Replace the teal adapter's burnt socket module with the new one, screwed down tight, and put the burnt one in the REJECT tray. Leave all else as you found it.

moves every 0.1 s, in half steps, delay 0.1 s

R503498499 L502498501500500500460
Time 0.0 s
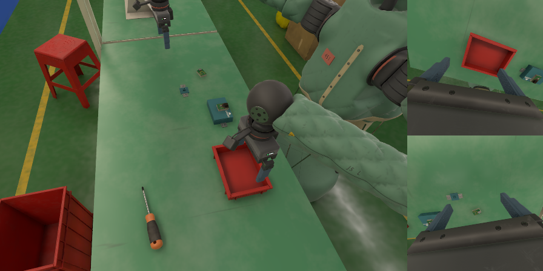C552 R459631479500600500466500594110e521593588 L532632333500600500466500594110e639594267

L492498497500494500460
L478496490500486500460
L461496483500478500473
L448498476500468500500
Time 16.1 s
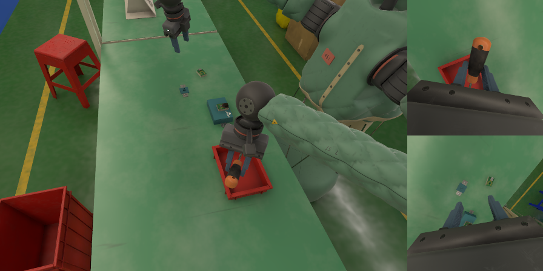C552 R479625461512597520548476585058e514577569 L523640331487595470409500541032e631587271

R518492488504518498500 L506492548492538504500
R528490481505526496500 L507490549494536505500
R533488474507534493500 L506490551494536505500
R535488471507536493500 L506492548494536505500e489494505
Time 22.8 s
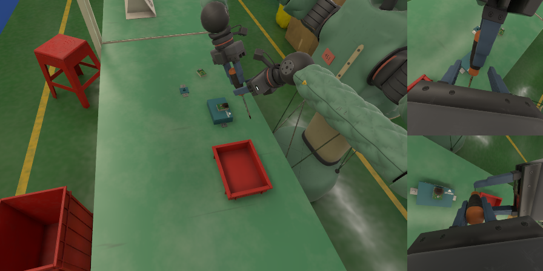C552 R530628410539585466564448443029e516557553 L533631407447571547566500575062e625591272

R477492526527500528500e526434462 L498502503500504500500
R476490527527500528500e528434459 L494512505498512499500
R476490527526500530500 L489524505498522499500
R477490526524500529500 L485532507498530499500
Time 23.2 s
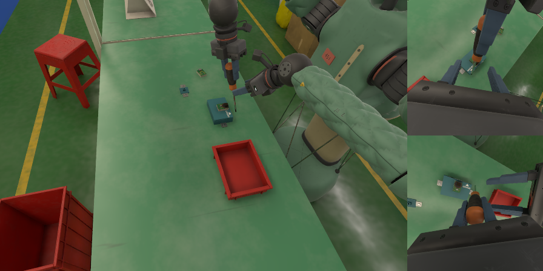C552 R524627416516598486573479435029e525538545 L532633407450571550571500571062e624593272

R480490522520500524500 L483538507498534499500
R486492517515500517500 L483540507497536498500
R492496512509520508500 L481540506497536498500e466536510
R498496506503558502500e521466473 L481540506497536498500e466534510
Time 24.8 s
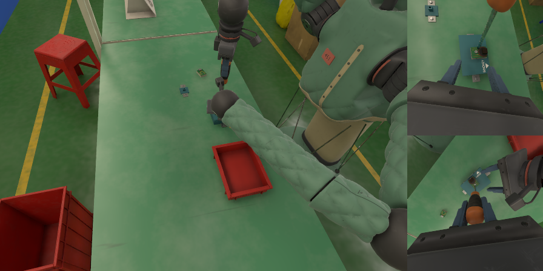C552 R520626420500600500477500403029e543514532 L519662409504577564600500494062e602615281

L501498503
hold
hold
L501496503
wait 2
L501498503
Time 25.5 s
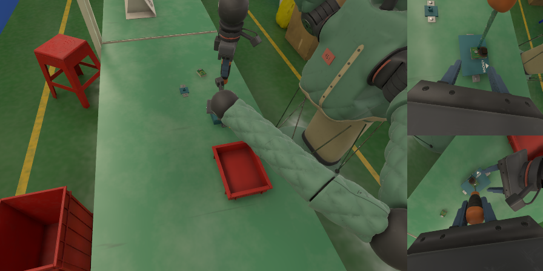C552 R520626420500600500477500403029e543514532 L519662409504577564600500493062e601615281

hold
R501498503500504500500
R501498503500524500500e482516497
R502498501500540500500e469530506
R499510504500530500500e454544510
R497522505498510499500e448552512
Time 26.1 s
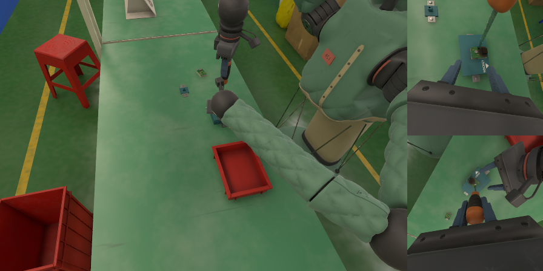C552 R520626420500600500459500409029e539518534 L519662409504577564600500493062e601616281

R499522504e453548509
R501512503e466536503
R503506502499500502500e478524497 L503496502
R504506501499494502500
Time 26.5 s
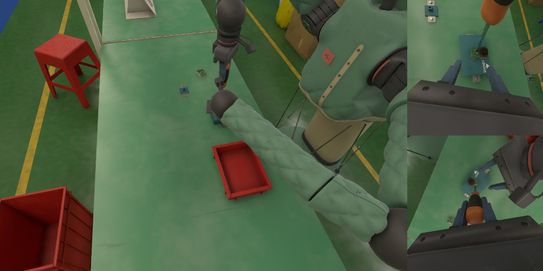C552 R519631421501600500458500409029e533524536 L519662410505577564600500493062e601616281

R502502501500456500500
R500502500500416500500
R499502502499398497500e450564516
R501502503498394499500
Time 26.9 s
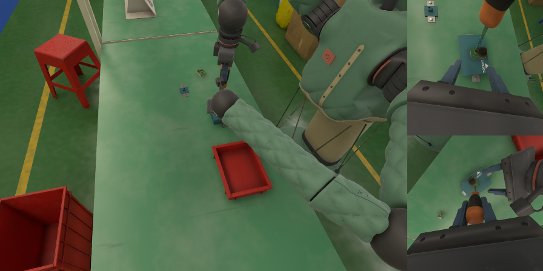C552 R520631421500600501498501400029e527532539 L519662409504577564600500493062e601616281

R502502504497394501500e458560515
R502502504498394499500
R502500501500392500500e464558507
R502500501500396500500
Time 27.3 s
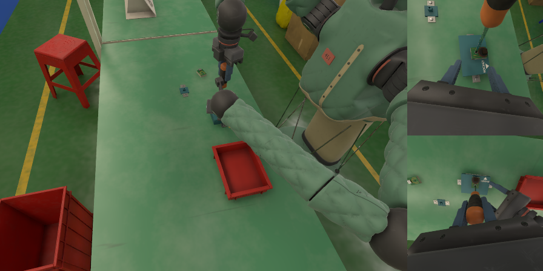C552 R519631421500600500570500428029e520543543 L519662410504577564600500493062e601615281

R502500501500394500500e469552503
R501500503498394499500
R501500503498396499500e472550502
R502500501500394500500
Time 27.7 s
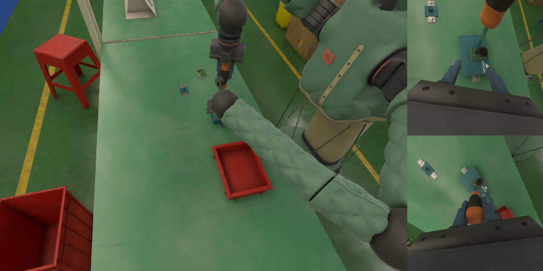C552 R519631421500600500600500500029e515552545 L519662410504577564600500493062e601615281

R502500501500394500500e476546496
R502500501501398498500
R502500501501396498500e478546497
R502500501501394498500
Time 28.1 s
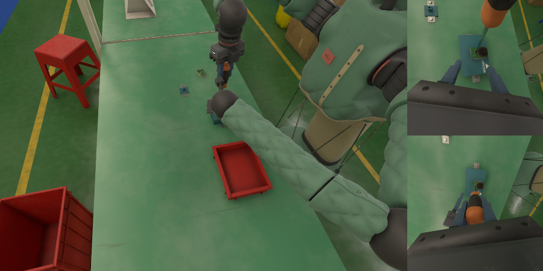C552 R519631421499600501570500571029e511560546 L519662410504577564600500493062e601616281

R502500501500394500500e481542496
R503500502500394500500
R502500501501396498500e482540497
R502500501501396498500
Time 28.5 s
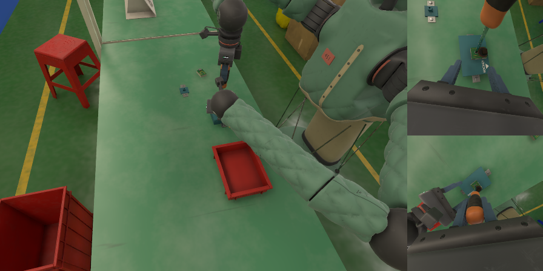C552 R519631421499600500499500600029e508568546 L519662410504577564600500493062e601615281

R502500501501394498500e485538494
R503500502500396500500
R503500502500396500500e486536495
R502500501501400498500
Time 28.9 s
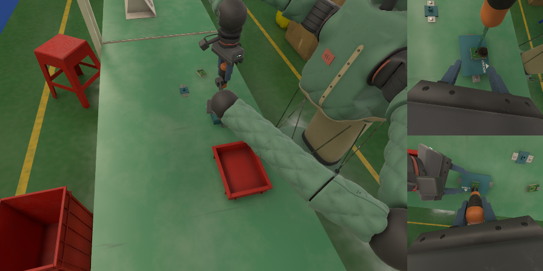C552 R519631421499600499428500569029e506575546 L519662410504577564600500493062e601615281

R502490501501438498500
R502482501500486500500
R503482502502540501500e503482495
R503490502502584501500e506474495
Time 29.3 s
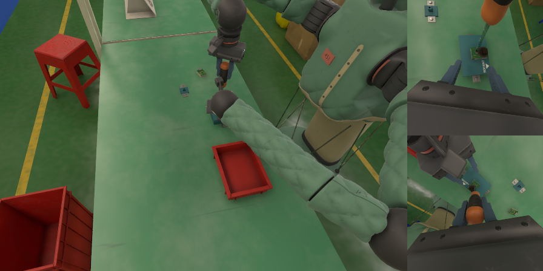C552 R519629421500600499410500543029e506575546 L519662410505577564600500493062e601615281

R502494501500604500500e508474496
R500496500498606499500
R502494501500606500500e509474494
R503496502500606500500
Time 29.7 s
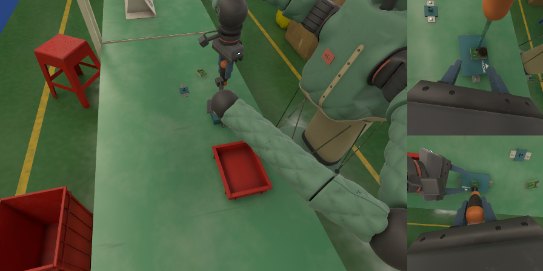C552 R519628421500600500464500593029e509568546 L519662410504577564600500493062e601616281

R502494501499604502500e511470495
R502496501499606502500
R503494502500606500500e511468491
R503496502500606500500
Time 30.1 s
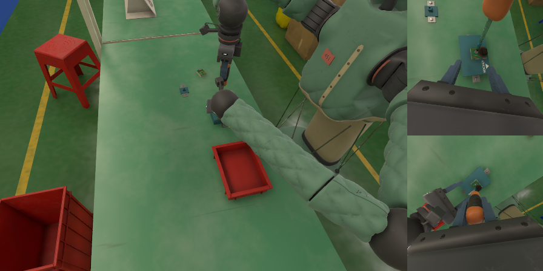C552 R519628421499600500542500591029e512560546 L519662410504577564600500493062e601615281

R502496501500604500500e511470491
R502496501500606500500
R502494501499604502500e515466489
R502496501499606502500
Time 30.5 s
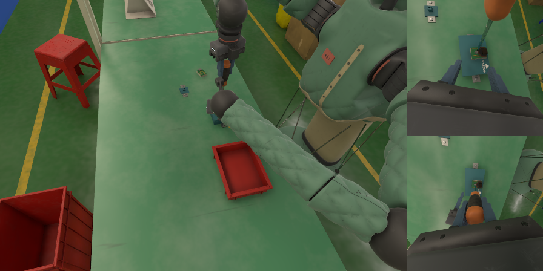C552 R519628421500600501594500534029e516551545 L519662410505577564600500493062e601615281

R502494501500604500500e516464487
R502494501500606500500
R502494501500606500500e520462485
R502496501500604500500
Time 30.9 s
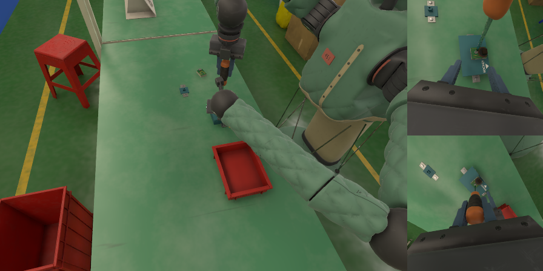C552 R520628421500600500590500457029e521542543 L519662410504577564600500493062e601615281

R503496502500604500500e523460482
R503496502499604502500
R502494501499606502500e529454476
R502494501500604500500
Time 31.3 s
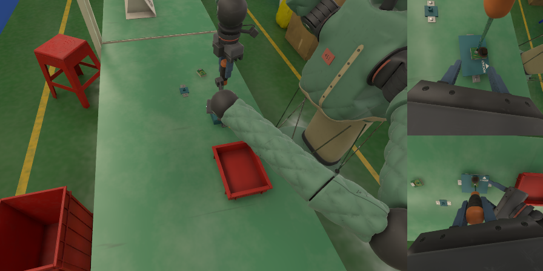C552 R520627421500600500532500405029e528531541 L519662410504577564600500493062e601615281

R502494501500604500500e532454468
R502496501500598500500
R502496501500562500500
hold
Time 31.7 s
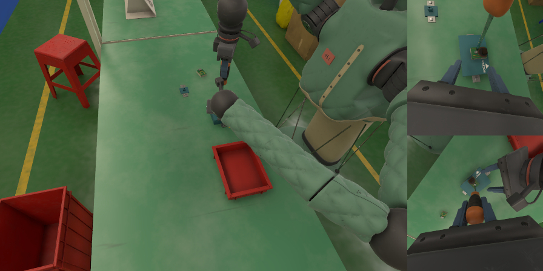C552 R520627421500600500461500408029e536522537 L519662410504576564600500493062e601615281

hold
R501498503500500500500
hold
hold
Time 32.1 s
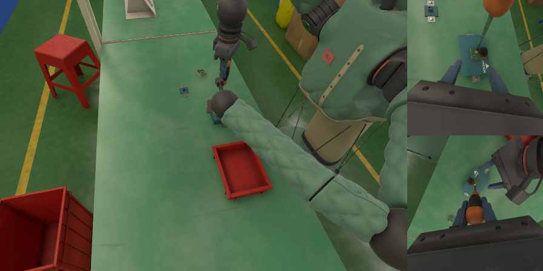C552 R519627421500600500457500409029e536522536 L519662410505577564600500493062e601615281

R503504502
R502512504
R501512503
R502508501
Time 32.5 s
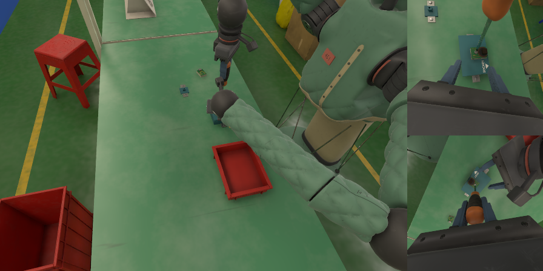C552 R520629421500600500458500409029e535522536 L519662410504577564600500493062e601615281

R502508501
R501506503500494500500
R501502503500456500500
R501500503500416500500e458552512
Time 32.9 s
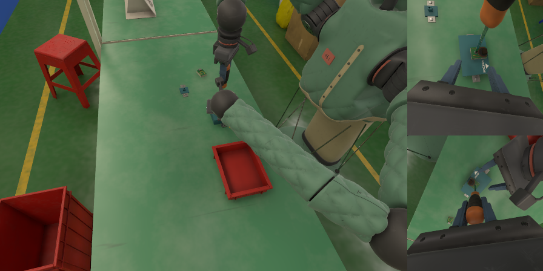C552 R520631421500600500464500407029e532525536 L519662409504577564600500493062e601615281

R501500503498400499500
R501500503498396499500e453562516
R502500504498396499500
R503500502498396499500e459560510
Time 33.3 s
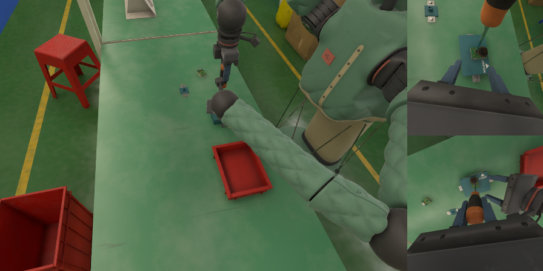C552 R519631421500600501537500407029e525536541 L519662410504577564600500493062e601615281

R502500501498394499500
R502500501498396499500e465556505
R501500503498396499500
R502500501498396499500e469554503
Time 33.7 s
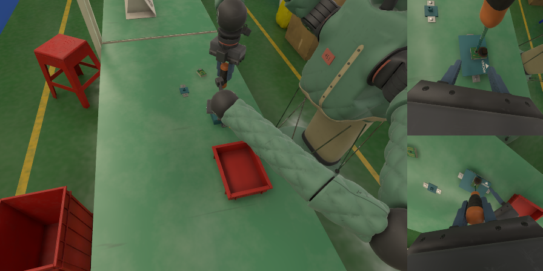C552 R519631421500600501592501461029e519546544 L519662410504577564600500493062e601615281

R502500501501394498500
R502500501500394500500e473550501
R502500504498396499500
R502500504499396497500e477546498
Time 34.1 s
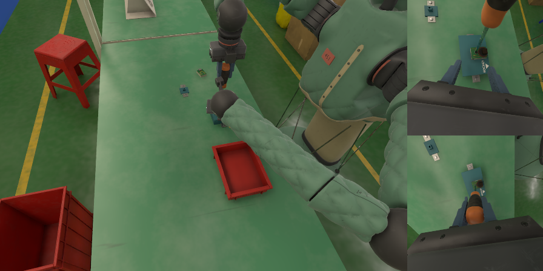C552 R519631421499600501592500539029e514555545 L519662410504577564600500493062e601616281

R502500501501396498500
R502500501501394498500e477544494
R502500501501394498500
R503500502501394498500e481544496
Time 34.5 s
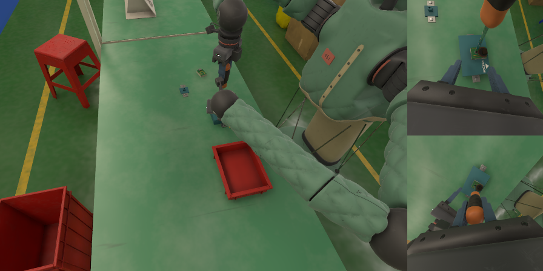C552 R519631421499600500547500588029e511561546 L519662410504577564600500493062e601615281

R503500502500394500500
R503500502501394498500e483540496
R502500501501394498500
R502500501503396499500e483538496
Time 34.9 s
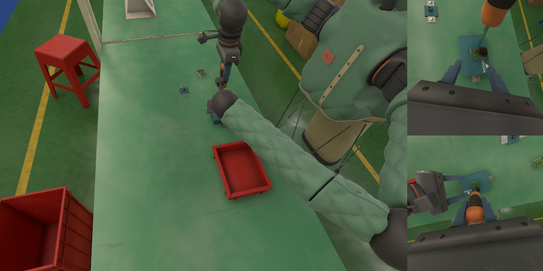C552 R519631421499600499460500592029e508570546 L519662410504577564600500493062e601615281

R503500502501394498500e486536493
R502500504500402500500
R502490504500440500500
R502482501502484501500
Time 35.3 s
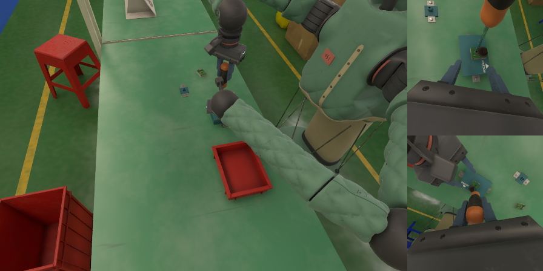C552 R519631421499600499409500542029e506576547 L519662410504577564600500493062e601615281

R502482501502540501500e504480491
R503490499500584500500e506474495
R502494501500602500500e508474496
R502496501500604500500
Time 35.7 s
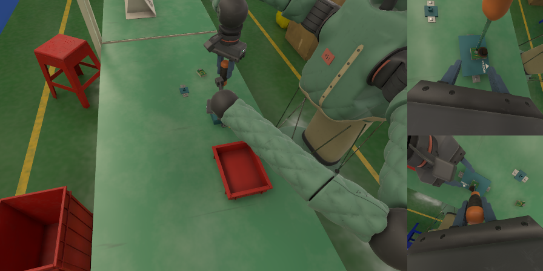C552 R519628421499600500431500573029e508570546 L519662410504577564600500493062e601615281

R501496503500604500500e508476496
R501494503500606500500
R503494502499604502500e509472494
R503496502499606502500e512468494
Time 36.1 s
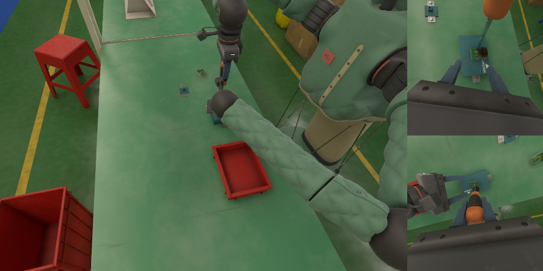C552 R519628421499600501503499600029e510563546 L519662410504577564600500493062e601615281

R503496502498604499500
R502496501498604499500e511472491
R502496501500602500500
R503494499500604500500e514466487
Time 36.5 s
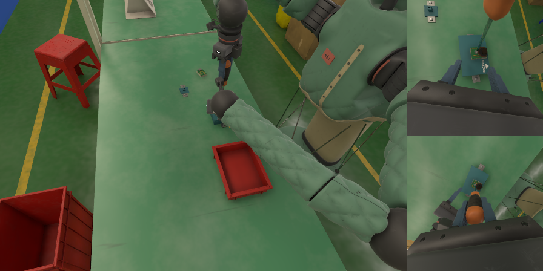C552 R519628421500600501574500567029e514555546 L519662410505577564600500493062e601615281

R502496501500604500500
R502494501499606502500e518464488
R503496502501604503500
R503494502500604500500e519464484
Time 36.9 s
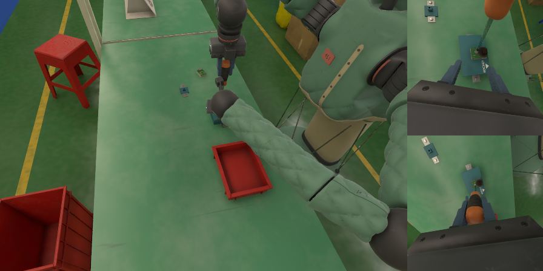C552 R519628421500600500600500495029e519546544 L519662410505577564600500493062e601615281

R502496501500604500500
R502494501500604500500e523460482
R502496501500606500500
R502494501500606500500e528456478
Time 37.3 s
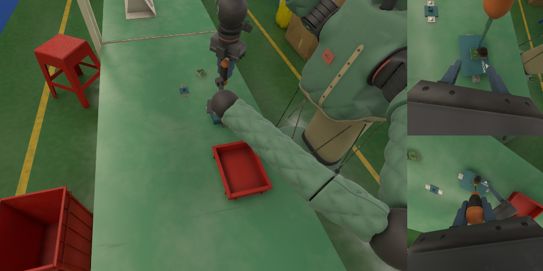C552 R520627421501600500566500425029e525536542 L519662410505577564600500493062e601616281

R502496501500604500500
R502494501499604502500e532452471
R502496501500606500500
R502494501500598500500
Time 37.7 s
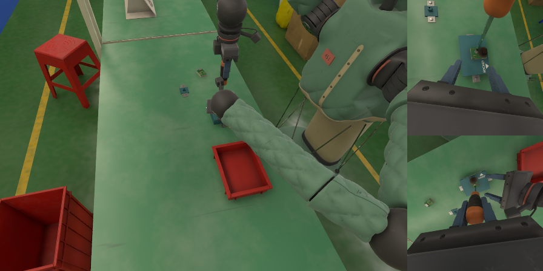C552 R519627421500600499493499400029e534524538 L519662410505577564600500493062e601615281

R501496503502560501500
hold
R501498503500502500500
hold
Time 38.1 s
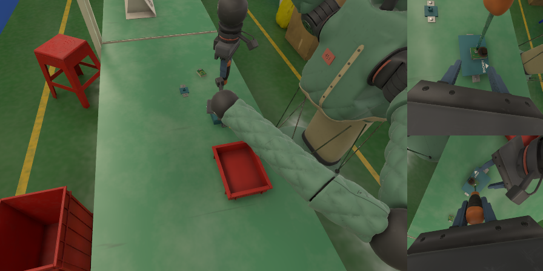C552 R520627421500600500458500409029e537520535 L519662409504576564600500493062e601616281

hold
R503504502
R502512501498500499500e472526498
R502514501e464536502
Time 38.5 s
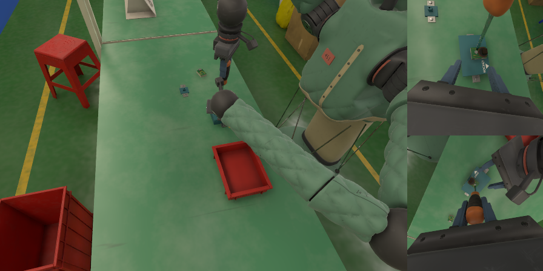C552 R520628421500600500458500409029e536522536 L519662410504577564600500493062e601615281

R501512503e470534501
R502508501e478524497
R502504501499494502500
R502502501499458502500
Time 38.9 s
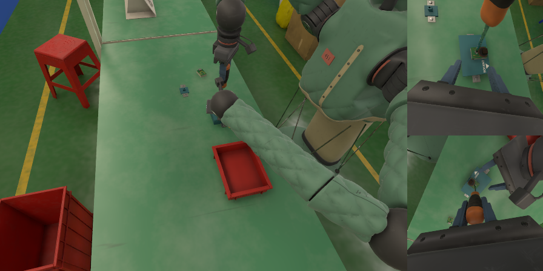C552 R519631421501600500458500409029e532525537 L519662410505577564600500493062e601615281

R502502501498416499500
R501502503498398499500e451566517
R501502503497396498500
R502502504498394499500e458560512
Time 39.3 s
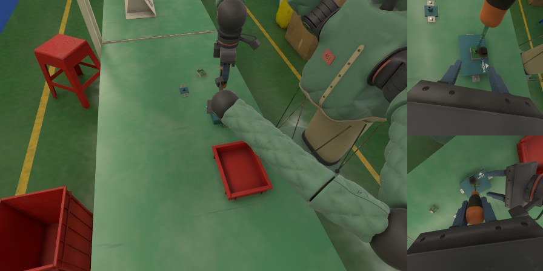C552 R520631421501600501517500402029e525536541 L519662409505577564600500493062e601616281

R503502502498394499500
R502502501498396499500e464556507
R502502501498394499500
R502502501498392499500e468556504
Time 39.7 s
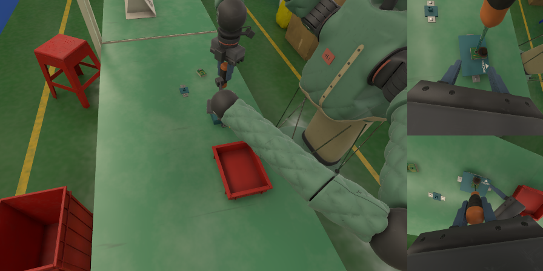C552 R519631421500600501582500443029e519546543 L519662410504577564600500493062e601615281

R502502501498394499500
R502502501499396497500e472552502
R502502501499392497500
R503502502498394499500e476548500
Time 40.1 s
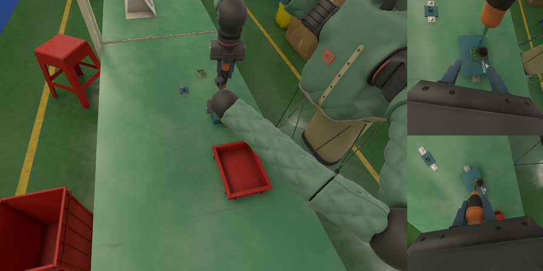C552 R519631421500600501598500519029e514555544 L519662410504577564600500493062e601616281

R502502504498394499500
R502502504501396498500e478544500
R502502501501396498500
R502502501501392498500e479544495
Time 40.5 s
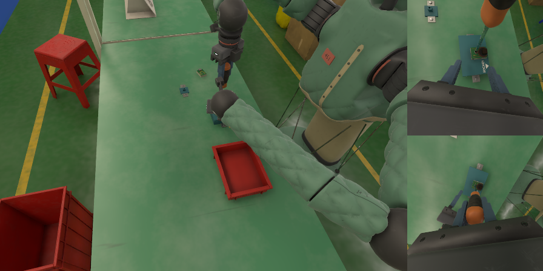C552 R519631421499600501556500583029e511563546 L519662410504577564600500493062e601615281

R502502501501392498500
R502502501500396500500e483542496
R502502501500394500500
R502502501500394500500e485540494
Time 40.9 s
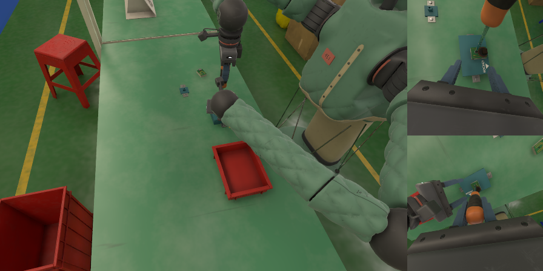C552 R519631421499600500480500598029e508570546 L519662410504577564600500493062e601616281

R501502503500390500500
R502502501500394500500e486538495
R502500501500400500500
R502492501502438501500
